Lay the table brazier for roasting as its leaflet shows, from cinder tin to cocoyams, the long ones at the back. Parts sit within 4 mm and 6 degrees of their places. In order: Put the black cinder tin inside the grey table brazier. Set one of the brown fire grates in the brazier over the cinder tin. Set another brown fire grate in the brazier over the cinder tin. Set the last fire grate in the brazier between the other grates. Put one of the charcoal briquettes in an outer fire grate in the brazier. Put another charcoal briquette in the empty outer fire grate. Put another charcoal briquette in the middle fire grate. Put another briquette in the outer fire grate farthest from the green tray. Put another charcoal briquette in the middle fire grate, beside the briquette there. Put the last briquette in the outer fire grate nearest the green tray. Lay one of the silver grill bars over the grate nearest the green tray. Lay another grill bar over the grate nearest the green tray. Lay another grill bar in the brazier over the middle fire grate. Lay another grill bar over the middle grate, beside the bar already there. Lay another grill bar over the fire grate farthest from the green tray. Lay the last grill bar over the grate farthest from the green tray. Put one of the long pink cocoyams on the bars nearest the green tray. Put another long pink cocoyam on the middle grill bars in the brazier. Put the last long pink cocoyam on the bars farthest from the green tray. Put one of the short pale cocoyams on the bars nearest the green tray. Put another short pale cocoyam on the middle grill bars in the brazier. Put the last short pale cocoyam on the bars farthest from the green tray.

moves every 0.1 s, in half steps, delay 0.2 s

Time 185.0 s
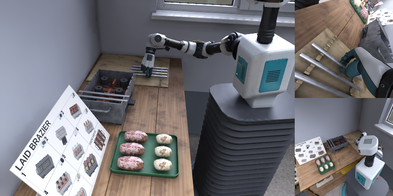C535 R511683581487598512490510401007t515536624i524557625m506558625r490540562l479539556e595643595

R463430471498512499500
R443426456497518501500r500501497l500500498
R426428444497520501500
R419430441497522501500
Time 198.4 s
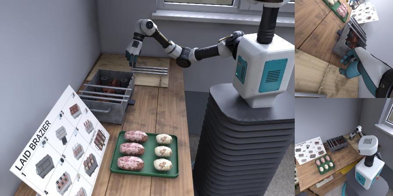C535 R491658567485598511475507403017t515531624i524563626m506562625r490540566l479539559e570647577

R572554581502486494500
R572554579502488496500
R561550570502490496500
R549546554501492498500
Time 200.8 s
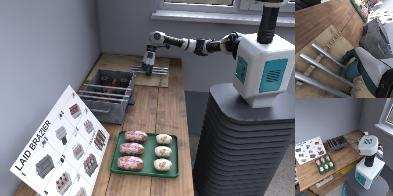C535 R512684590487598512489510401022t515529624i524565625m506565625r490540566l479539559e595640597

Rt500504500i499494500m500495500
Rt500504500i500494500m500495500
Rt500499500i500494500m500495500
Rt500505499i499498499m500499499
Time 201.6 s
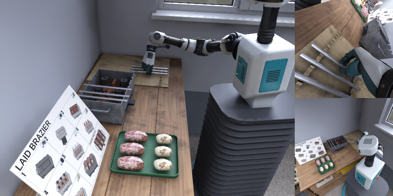C535 R512684590487598512489510401007t515535625i523557626m506558625r490540565l479539558e595640597

R502474496i499492498r500500497l500500498
R496456489l500500498
R489442476498502499500r499500497l500500498
R475432452496502500500
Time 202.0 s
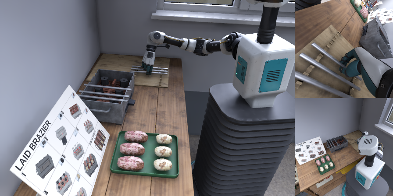C535 R511682590487598512489510401007t515536624i524556626m507558625r491540561l479540555e595639597

R460428430493504501500r500501497l500501498
R450426415493504501500
R446428409491504500500
R447428407491504500500t502514495r499501499l500501499
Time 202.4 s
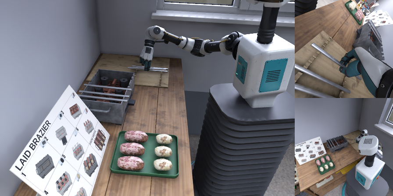C535 R506670580487599509487507401007t515535624i524556626m507558625r490541558l479541553e585643591

R448428408488506502500
R449428410488508502500
R449428410486508503500t502513496r500501499l500500499
R447434407486506503500
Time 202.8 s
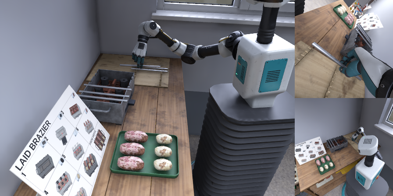C535 R494656561487599502483500401006t515536624i524556626m507558625r490542557l478542552e569646577

R444446404486504503500
R439460399486502503500
R437476399488500503500
R435488398489498504500
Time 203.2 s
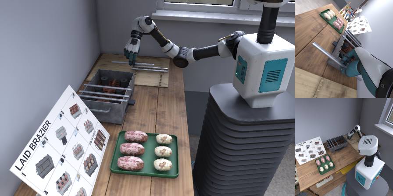C535 R484646545486599494480491402006t516536624i524556626m507557625r490542556l478542551e556643560

R435498398490496502500
R435504398492496503500
R435510398492496503500
R443516410494496504500
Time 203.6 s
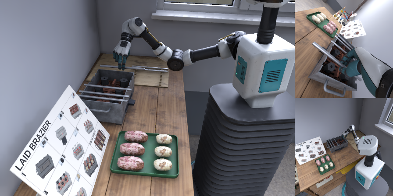C535 R471645526485598486482484403006t516536624i524556626m507557625r490542556l478542551e547638543

R456520431496496505500
R473518458
R489510480498498504500
hold
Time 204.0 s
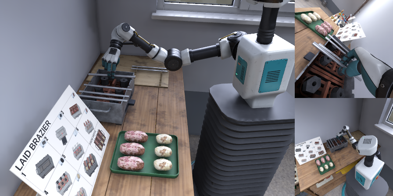C535 R460650509484597482485480403006t516536624i524556626m507557625r490542556l478542551e542632532

hold
hold
hold
R505508498500500504500
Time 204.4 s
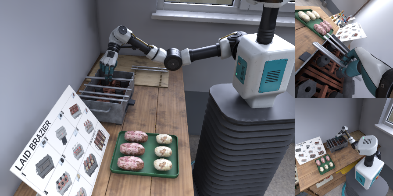C535 R459650509483597482486479403006t516536624i524556626m507557625r490542556l478542551e542632532

R507522499502500510500
R507530499502500510500
R504524500
R503516499
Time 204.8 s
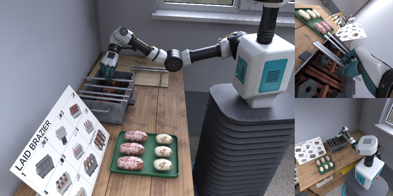C535 R459653509480596482487480403006t516536624i524556626m507557625r490542556l478542551e544637532

R503512499
R503508497
hold
R503500499
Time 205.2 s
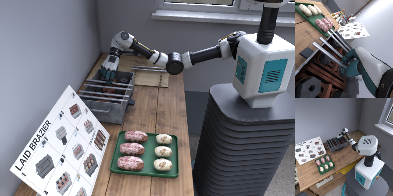C535 R459657509478596483487479403006t516536624i524556626m507557625r490542556l478542551e545638532

hold
hold
R503498499t501510497i499495498m499495498
Rt500503499i500498499m500498499
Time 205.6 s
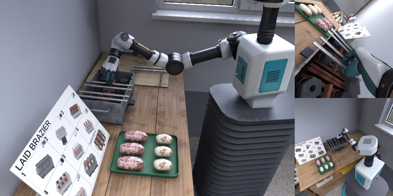C535 R459658509478596483487480403006t516536624i524556626m507557625r490542556l478542551e545638532

Rt500499500i500501500m500501500
Rt500497500i500503500m500503500
Rt500495500i500505500m500505500
Rt500495500i500507500m500505500r500500503l501499504
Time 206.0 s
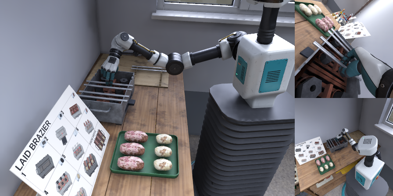C535 R459658509478596483487480403009t516534624i524558626m507559625r490542556l478542551e545638532

Rt500498500i500504500m500503500r500499504l500499503
Rr500500505l501498506
R503494497m500499500r500500504l500499503
R503482497r500500503l500500503
